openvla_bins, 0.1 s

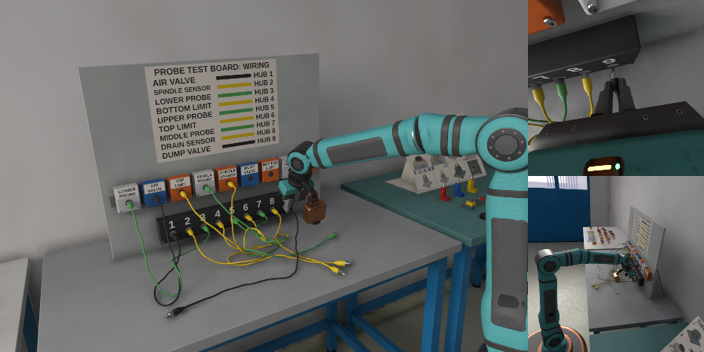R 89 108 1349, -16 74 66, 89 -18 41, 13. Base. Camera 582, -5 -95 -30

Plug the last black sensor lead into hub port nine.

126 127 131 128 128 128 0 128 128 128
